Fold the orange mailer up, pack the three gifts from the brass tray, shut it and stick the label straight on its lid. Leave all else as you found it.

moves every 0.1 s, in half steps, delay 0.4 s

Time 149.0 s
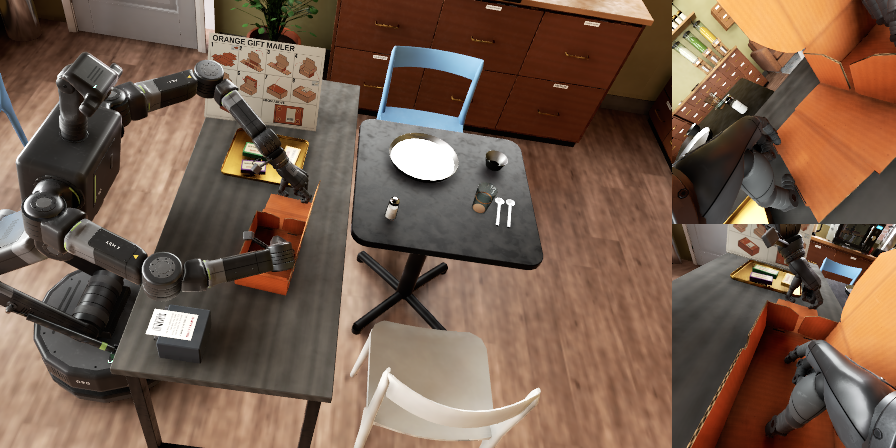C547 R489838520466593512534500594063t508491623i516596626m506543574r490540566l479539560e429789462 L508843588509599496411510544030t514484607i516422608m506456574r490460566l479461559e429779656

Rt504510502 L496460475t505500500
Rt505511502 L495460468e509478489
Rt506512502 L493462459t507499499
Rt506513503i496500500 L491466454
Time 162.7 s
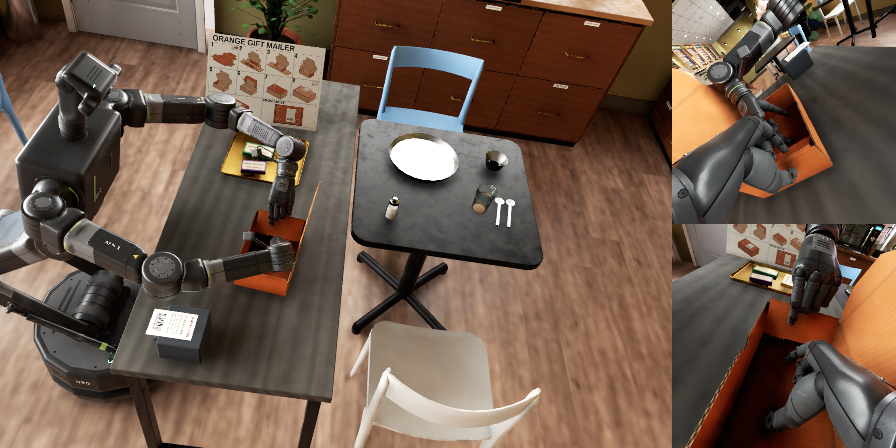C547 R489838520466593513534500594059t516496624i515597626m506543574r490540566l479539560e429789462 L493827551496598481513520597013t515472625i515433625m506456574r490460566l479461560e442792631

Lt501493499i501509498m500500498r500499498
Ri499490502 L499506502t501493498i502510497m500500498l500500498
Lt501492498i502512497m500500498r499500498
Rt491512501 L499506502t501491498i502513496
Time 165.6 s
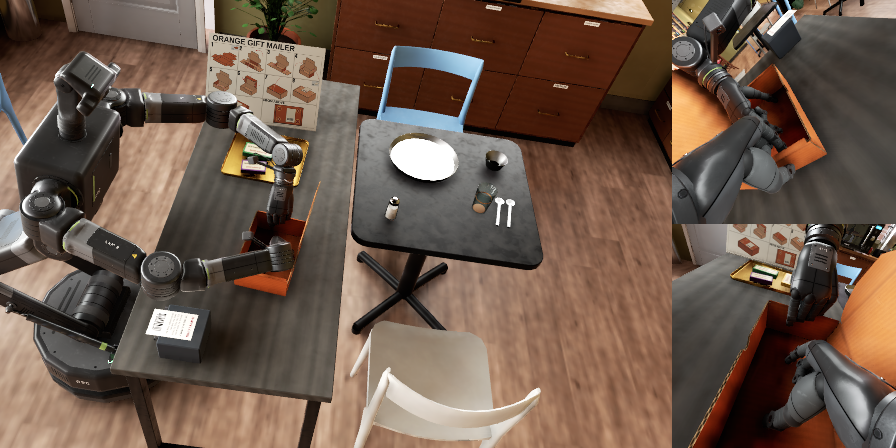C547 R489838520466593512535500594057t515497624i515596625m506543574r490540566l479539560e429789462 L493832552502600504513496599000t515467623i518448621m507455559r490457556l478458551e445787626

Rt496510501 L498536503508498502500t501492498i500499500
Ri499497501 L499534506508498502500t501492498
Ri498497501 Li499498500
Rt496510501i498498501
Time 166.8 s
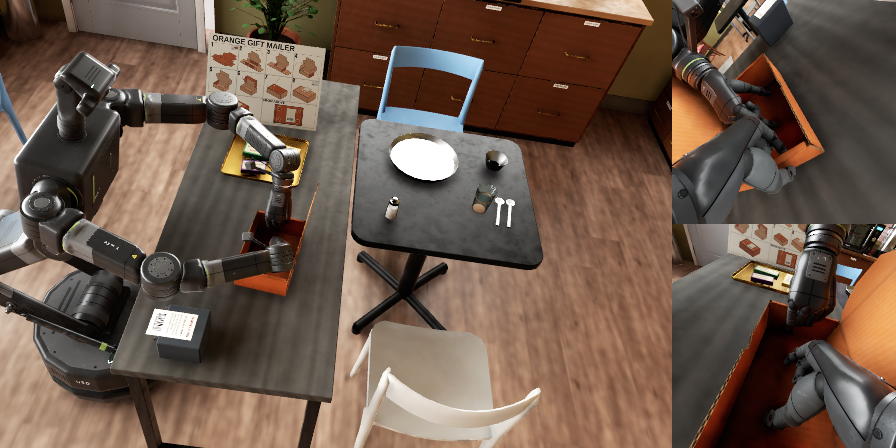C547 R489838519466593512534500594054t515499625i516594626m506543574r490540566l479539560e429789462 L493834551505599516512484598004t515469624i517445623m507456557r490457556l478458551e446784623

Ri497503499
Rt498507500
Ri497504499
Rt498506500
Rt498505500i497504499
hold
Ri497505499
hold
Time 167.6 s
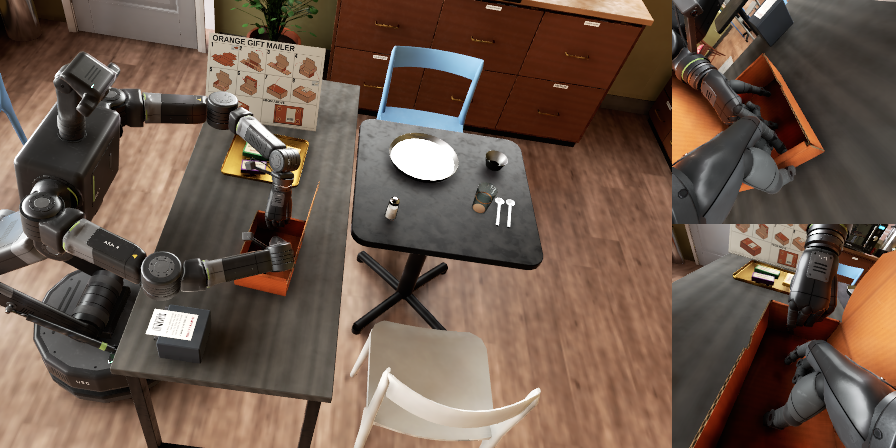C547 R489838519466593512533501594054t515499625i515594625m506543574r490540566l479539560e429789462 L493834551505599516512483598004t514469624i517445623m507456557r490457556l478458551e446784623

Rt499506501i497506499
hold
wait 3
Ri499501499
Ri499500499
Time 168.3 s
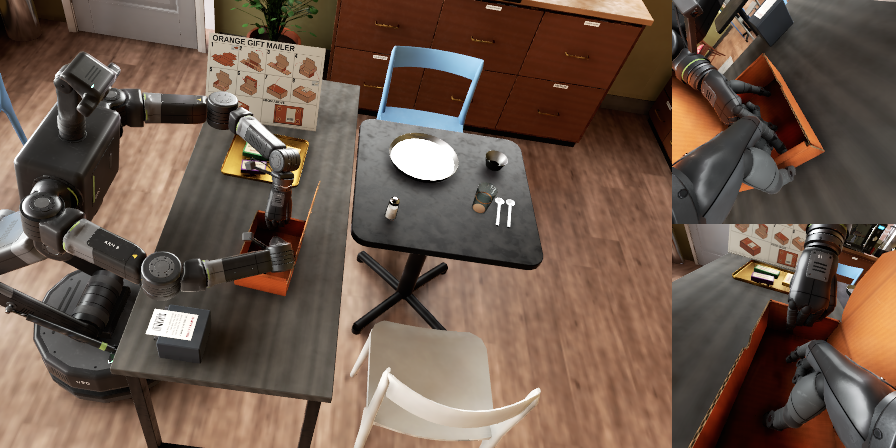C547 R489838519466593511534501594057t515499624i514599625m506543574r490540566l479539560e430789463 L493834551505599516512484598004t514469624i517445623m507456557r490457556l478458551e446784623

Ri499500500
Rt498507501i499499500
Ri500499500
Ri500499500
Ri500498501
hold
Rt498507501i500497501
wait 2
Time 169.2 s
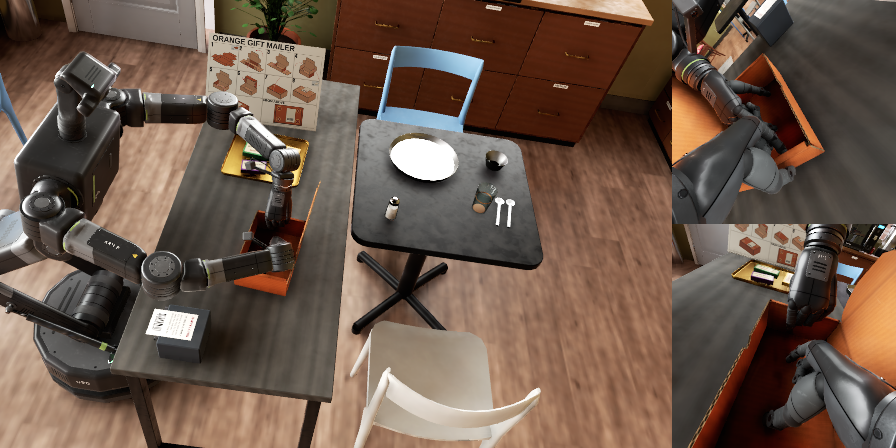C547 R489838519466593511534501594057t516499625i514599625m506543574r490540566l479539560e430789463 L493834551505599516512484598004t514469624i517445623m507456557r490457556l478458551e446784623

Ri500497501
Ri500496501
Rt497506501
Ri500496500
hold
Ri500496500
Rt497506500
Ri500495501
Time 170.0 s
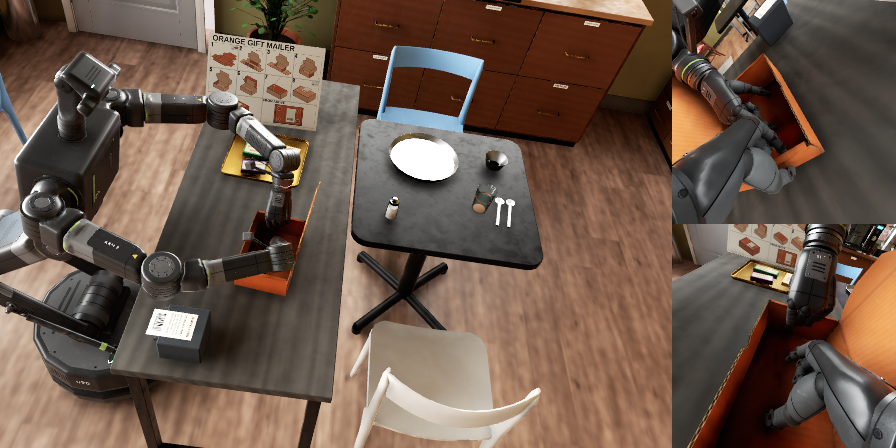C547 R489838519466593512534501594057t516499625i515598625m506543574r490540566l479539560e430789463 L493834551505599516512484598004t514469624i517445623m507456557r490457556l478458551e446784623

hold
Rt497506500
hold
Rt497505500i501494501
Rt497506501
hold
Rt496507501
Ri500494502
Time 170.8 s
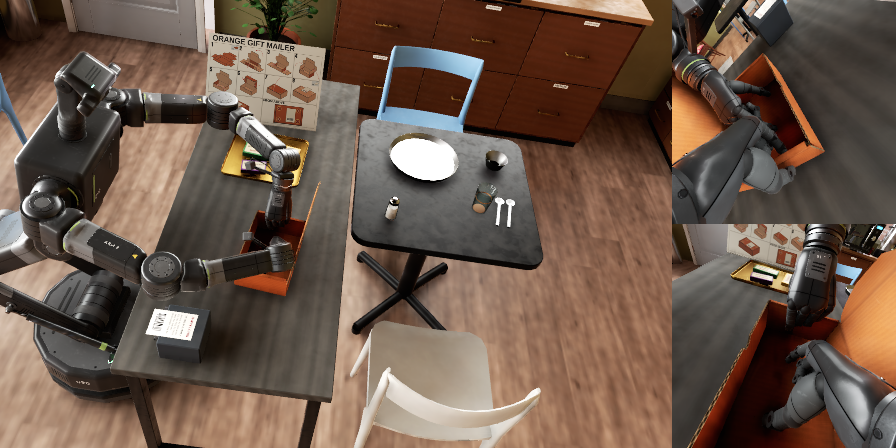C547 R489838520466593512534500594058t516498624i515597625m506543574r490540566l479539560e429789462 L493834551505599516512484598004t514469624i517445623m507456557r490457556l478458551e446784623

hold
hold
Rt496507501
Rt496508501i500494501
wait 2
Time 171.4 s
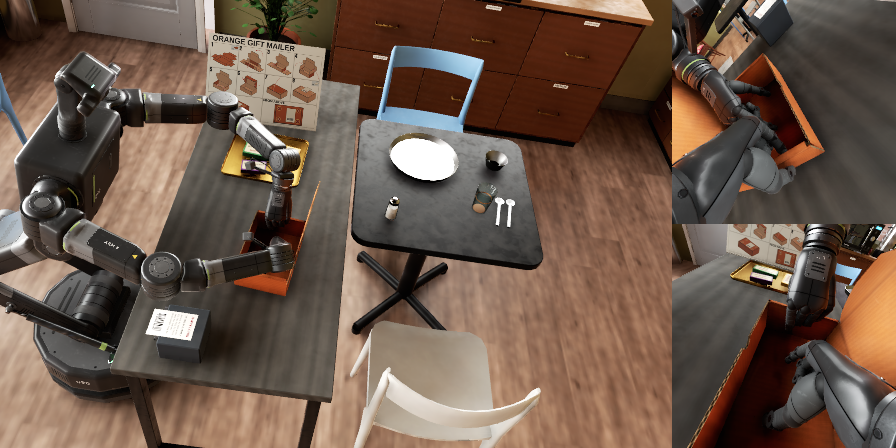C547 R489838520466593512534500594057t516498625i515597626m506543574r490540566l479539560e429789462 L493834551505599516512484598004t514469624i517445623m507456557r490457556l478458551e446784623

hold
Ri501493500
hold
Rt495508501
Ri500493501
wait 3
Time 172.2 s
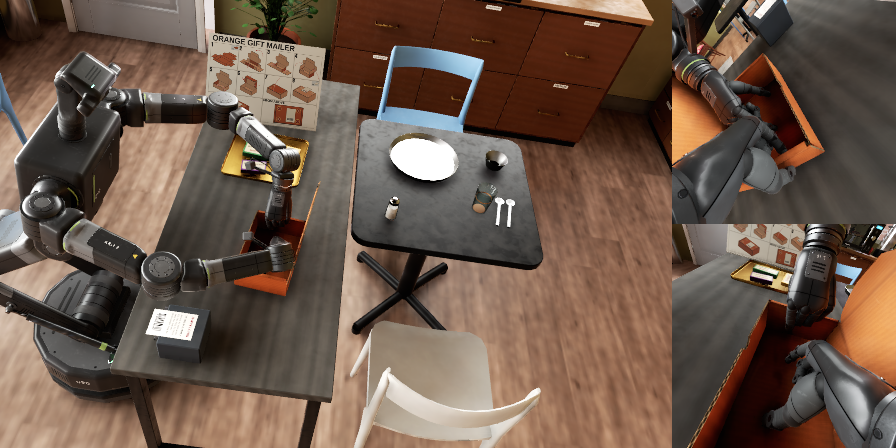C547 R489838520466593512534501594056t516498625i516595625m506543574r490540566l479539560e430789463 L493834551505599516512483598004t514469624i517445623m507455557r490457556l478458551e446784623

Rt496507500i499496501
Ri499497501
hold
Rt496506500
Ri499498500
hold
Rt496507501i498499500
hold
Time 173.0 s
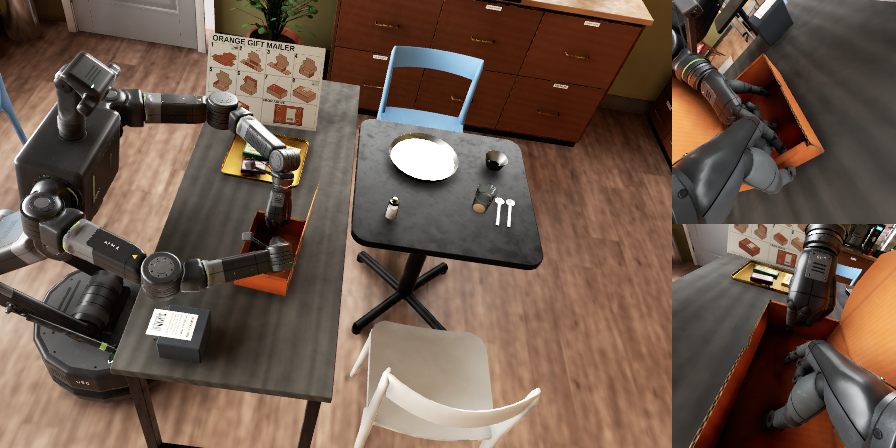C547 R489838519466593512534500594056t515498624i516595626m506543574r490540566l479539560e429789462 L493834551505599516512484598004t514469624i517445623m507455557r490457556l478458551e446784623

hold
Rt496507501i498499500
Ri498500500
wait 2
Ri498501500
Ri498501499
Rt497506500
Ri498502499
hold
Rt497505501
hold
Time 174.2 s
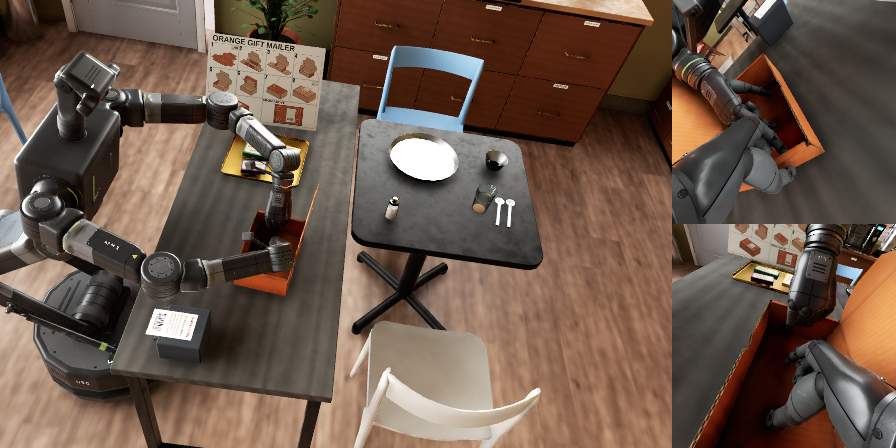C547 R489838519466593512534501594055t515499625i515595626m506543574r490540566l479539560e429789462 L493834551505599516512484598004t514469624i517445623m507455557r490457556l478458551e446784623

R497532498499500497500i498502499 L501524507t501494499i500499501
R495526497497502489500 L501510507t501499500i499493502m500500507r500502502l500501501
R493522496495502481500i498503499 L501492507t501507500i499485502m499501511r500501504l501502505
R494518494492502477500 L499478506t501511501i499483502m499501515r500502506l501502508
R492514493493502475500t497504500i498502500 L500460504494494503500t500511501m499501514l501502507e498480512
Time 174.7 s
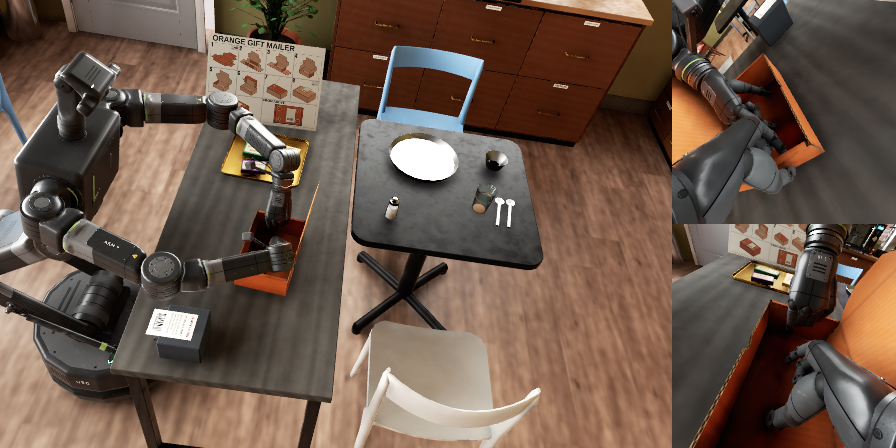C547 R489838519466593512534500594055t515499625i515595626m506543574r490540566l479539560e429789462 L493834551505599516512483598004t514469624i517445623m507455557r490457556l478458551e446784623

R493508492493502475500 L500440504482482504500m500500510r500500502l500501504
R491486492491502475500t496502499 L500426509473468503500i500498500m500500504r500500502
R485438494492502470500i500499500e477456455 L500426521474454501500r500500502l500500501
R479390493493504468500t499497500i501499501e473432450 L500436528481444501500
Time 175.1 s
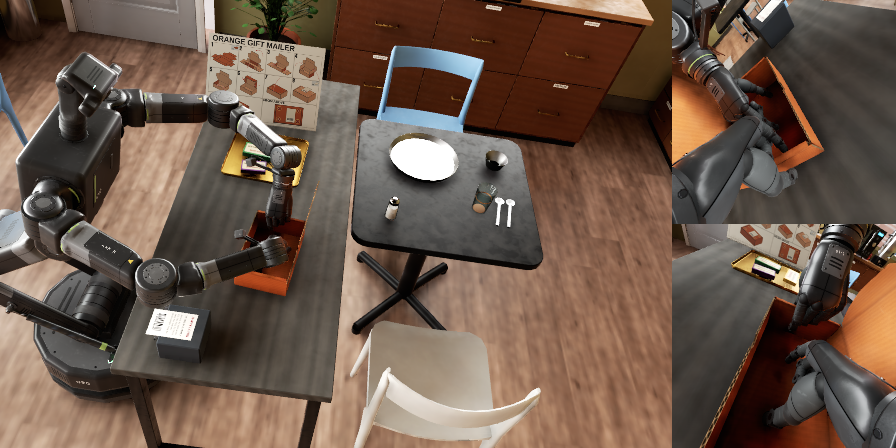C547 R489838519478597507534501594055t516500625i515597625m506543574r490540566l479539560e427788456 L493830552503599516512484598018t515476624i515430626m506457568r490459561l479460557e446783624

R476372482493510471500t502495500i502499500e469426453 L500448532488438500500r500500502
R481388460497522480500i502499500e461440451 L500466532495436502500
R495414428506540494500e451458445 L505474532497436501500
R501440404513554505500e446476445 L505482532501436503500
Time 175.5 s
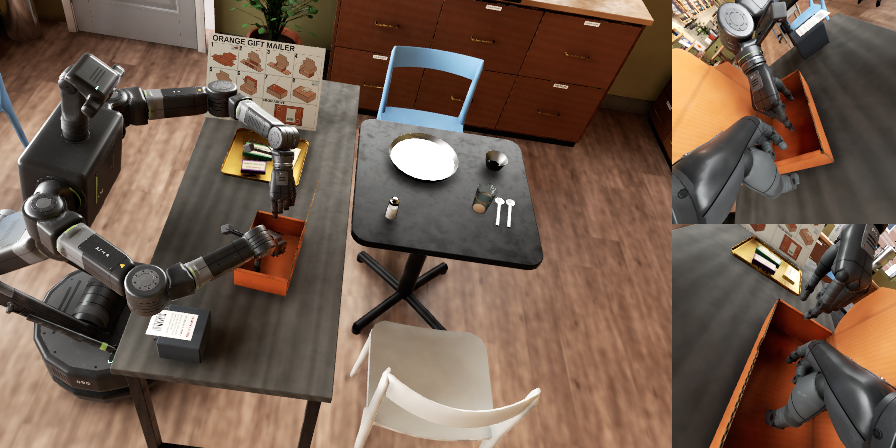C547 R487827517500600499536501593054t513502624i513598625m506543574r490540566l479539560e421778445 L494815555500600499482501598024t515481625i515426626m506457575r490459564l478461560e441778637

R505454393517560510500e440486443 L505482535503436502500
R506462396517560510500t500499500e446488454 L504482534504438500500
R507468398516558512500 L504484534503440502500
R506468412515552511500 L504484530503448502500
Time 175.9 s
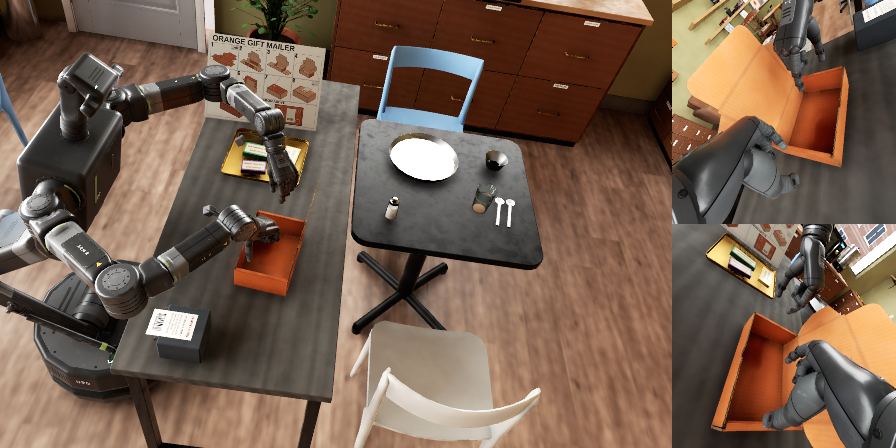C547 R485808504507600500559496581057t515498625i515597625m506543574r490540566l479539560e411768433 L495808562500600497440503580024t515481625i515426626m506457575r490459565l479461560e436773646

R503478437511536509500 L503490523503462502500
R502486464507522504500 L502496513502478501500
R500494484 L501498507500490500500
hold
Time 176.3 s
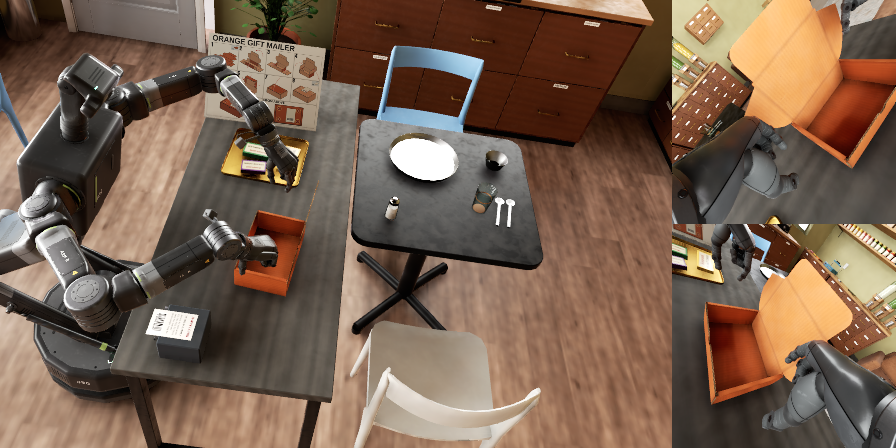C547 R486800484502599511587493549058t515497625i515597625m506543574r490540566l479539560e400766425 L496805569500600499413500548024t515481625i515426626m506457575r490459565l479461560e434768649

hold
hold
hold
hold
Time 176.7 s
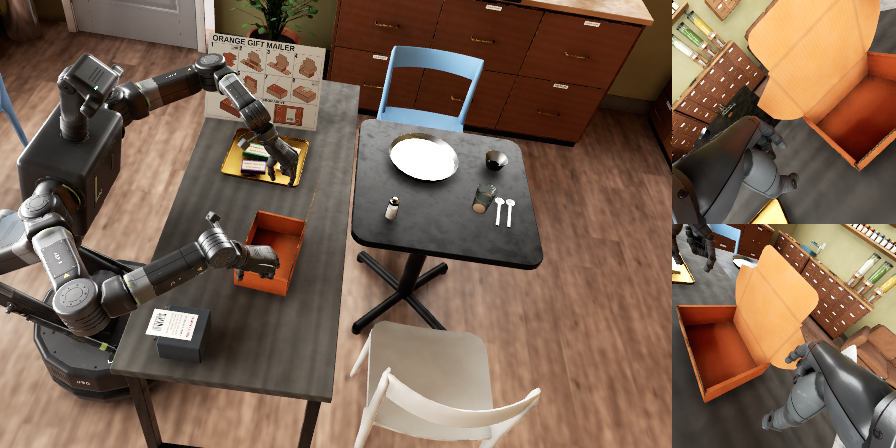C547 R487798479502599514591493540058t515497625i515597625m506543574r490540566l479539560e397766423 L496804571500600500408500539024t515481625i515426626m506457575r490459565l479461560e434767648

R497502501 L497500501
L496500503
hold
R497500501 L499500502
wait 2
B493502494
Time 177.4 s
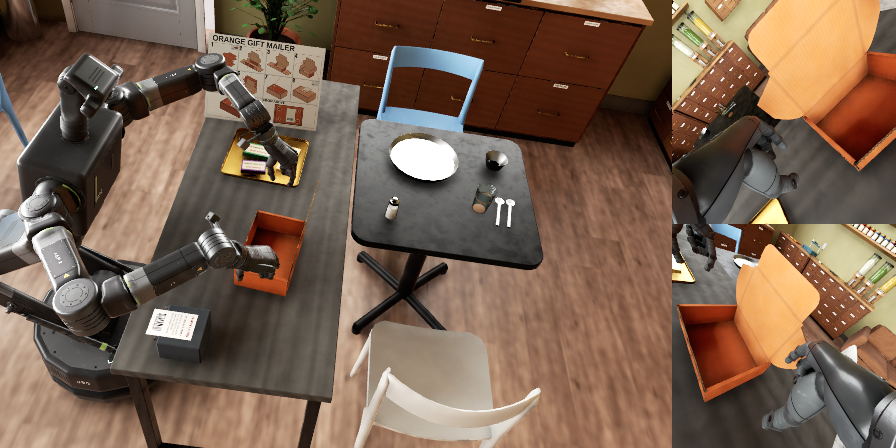C547 R487799479501599514591493540058t515497625i515597625m506543574r490540566l479539560e397766423 L496804571500600500408500539024t515481625i515426626m506457575r490459565l479461560e434767649

B479506484
B466510474
B463511472
B469509478
B485504489
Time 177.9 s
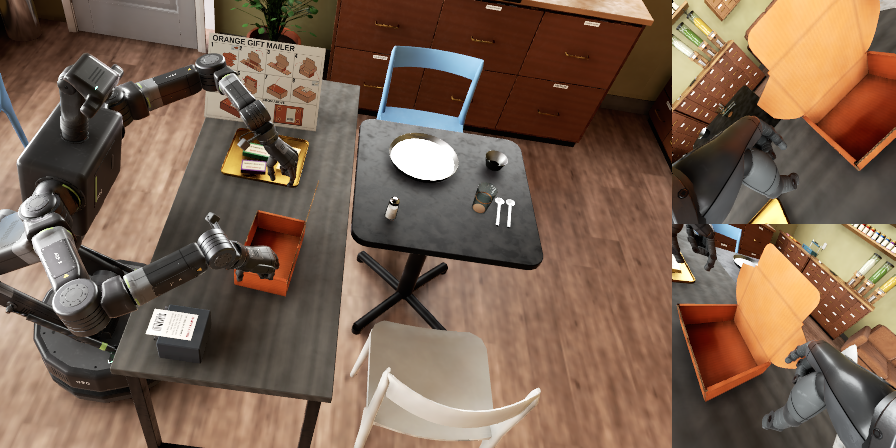C547 R485800478501599514592494539058t515497625i515597625m506543574r490540566l479539560e391767423 L496805570499600500408499540024t515481625i515426626m506457575r490459565l479461560e433767648

R514510499
hold
R506504497499500502500
R492492502
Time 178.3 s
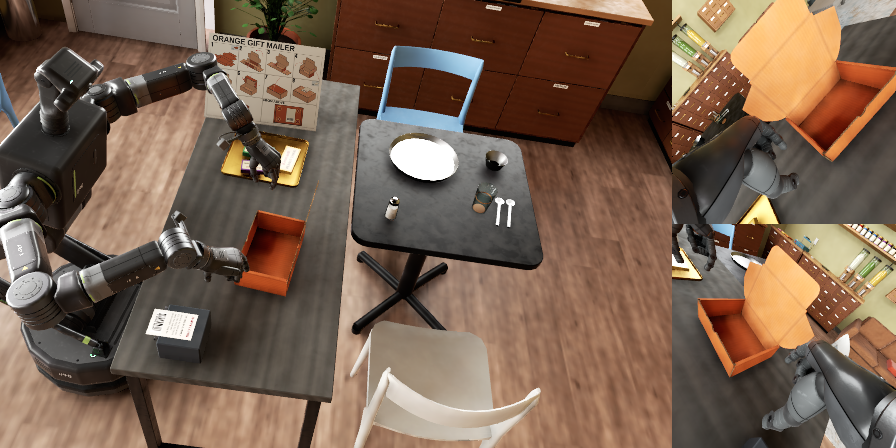C547 R463797475504599513594492533058t515497625i515597625m506543574r490540566l479539560e372767426 L481803566501600500411501547024t515481625i515426626m506457575r490459565l479461560e427767648

hold
hold
hold
hold
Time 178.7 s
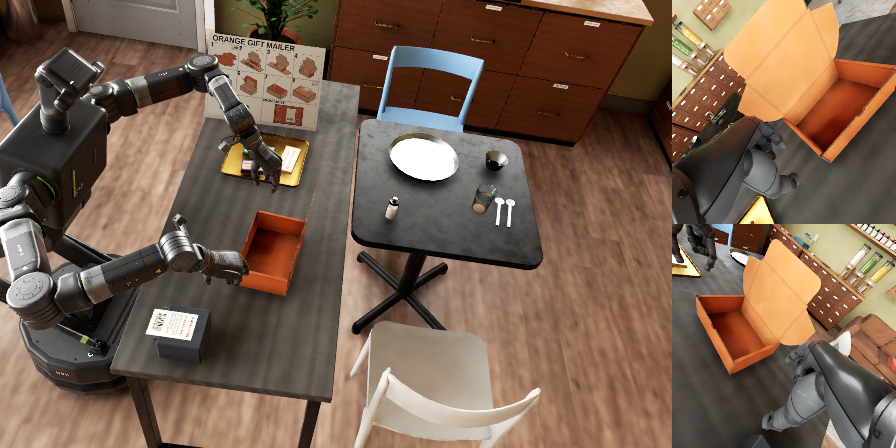C547 R467800473502599513594494533058t515497625i515597625m506543574r490540566l479539560e373766426 L484805565499600500412499547024t515481625i515426626m506457575r490459565l479461560e428767647

hold
hold
Li500499500
Lt500507501i500491501m500501509r500502505l501500501
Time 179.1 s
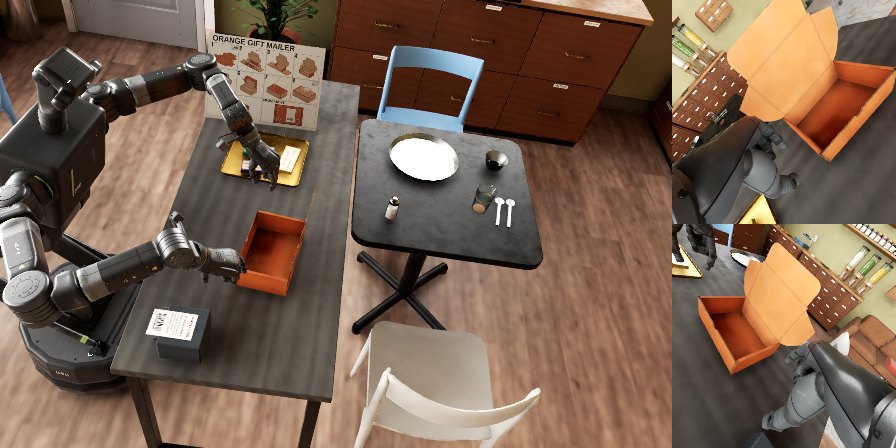C547 R466799474502599513594493533058t515497625i515597625m506543574r490540566l479539560e373766426 L483804565500600500412500547024t515481625i515426626m506457575r490459565l479461560e428767647

Lt500518501i502483501m498488532r499498527l502503513
Lt500525500i502474499m497458548r497473551l499491538
Lt500524497i505477497m498444540r497444550l493460547
Lt500516497m500454519r499442530l491438531
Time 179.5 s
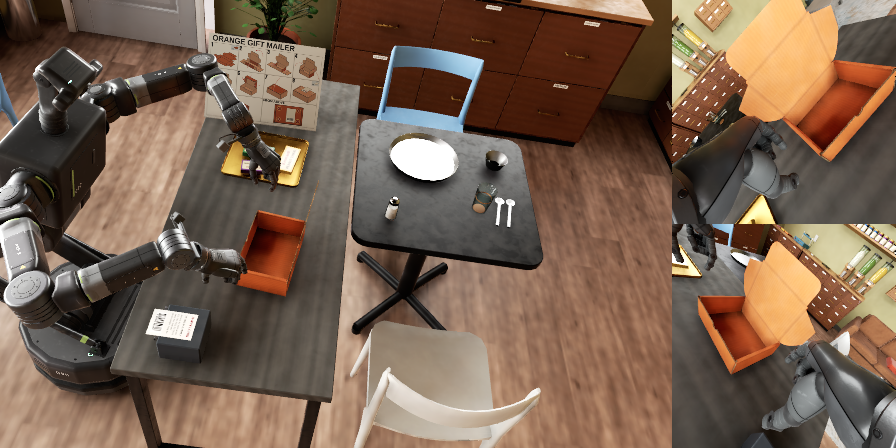C547 R466799474502599513594493533058t515497625i515597625m506543574r490540566l479539560e373766426 L483804565500600500412500547025t515481625i515425626m506457575r490459565l479461560e427767647

Lm501476502r500459507l494448508
Lm500487499r500481498l498469493
Lr500490498l500487494
Lr500495499
